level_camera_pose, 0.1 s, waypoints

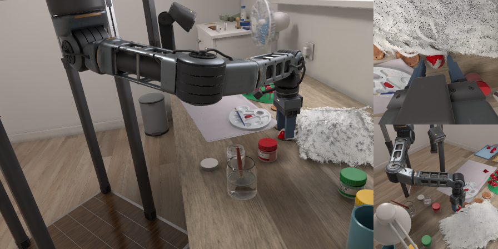R 275 440 831, 0 100 1, 8 1 -100, 56. Camera 469, -5 42 91, 99 11 0
R569610458500600501508501400056

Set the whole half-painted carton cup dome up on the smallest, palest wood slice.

R569597458500600501508501400056
